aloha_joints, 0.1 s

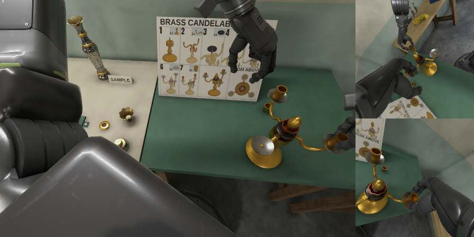R joints 110 50 -111 128 58 -73 89, 433 -172 215, -2 1 -100, 100 -6 -2, 20, tips 15 30 124, 24 65 126, 6 64 125, -10 43 55, -22 42 50. L joints 123 43 -118 104 136 -51 -45, 425 99 293, 0 0 -100, -4 100 0, 36, tips 15 -21 124, 24 -73 126, 6 -72 125, -10 -40 66, -22 -39 59. Torso joints 293. Base. Head 35 57. Camera 69 40 608, 41 32 -85, 58 -82 -2
[2.154, 0.753, -2.054, 1.814, 2.379, -0.887, -0.794, 0.37, 0.015, -0.021, 0.124, 0.024, -0.073, 0.126, 0.006, -0.072, 0.125, -0.010, -0.040, 0.066, -0.022, -0.039, 0.059, 1.923, 0.881, -1.931, 2.242, 1.009, -1.278, 1.550, 0.21, 0.015, 0.030, 0.124, 0.024, 0.065, 0.126, 0.006, 0.064, 0.125, -0.010, 0.043, 0.055, -0.022, 0.042, 0.050, 0.293, 0.000, 0.000, 0.000, 0.616, 0.988]

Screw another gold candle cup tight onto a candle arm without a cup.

[2.152, 0.753, -2.054, 1.813, 2.380, -0.887, -0.795, 0.38, 0.015, -0.022, 0.124, 0.024, -0.073, 0.126, 0.006, -0.072, 0.125, -0.010, -0.040, 0.066, -0.022, -0.039, 0.059, 1.910, 0.683, -1.913, 2.170, 1.108, -1.613, 2.064, 0.05, 0.018, 0.042, 0.121, 0.022, 0.057, 0.123, 0.006, 0.059, 0.123, -0.010, 0.042, 0.055, -0.022, 0.042, 0.051, 0.293, 0.000, 0.000, 0.000, 0.616, 0.988]
